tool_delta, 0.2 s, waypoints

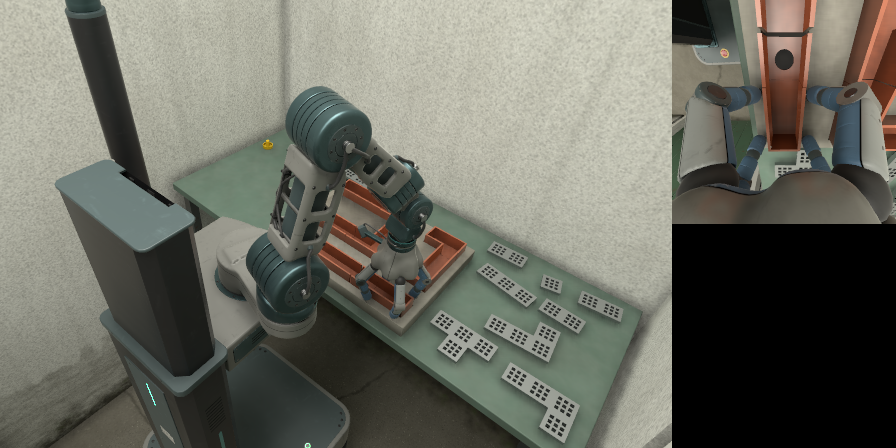R 175 799 678, 1 100 0, 100 -1 8, 86, tips 0 -52 157, 52 0 157, 0 52 157, -52 0 157. Base. Camera 857, 4 66 75, 100 -6 0

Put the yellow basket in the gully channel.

R506498474501500501497t500503500i497500500m500497501r504500500 B500500500
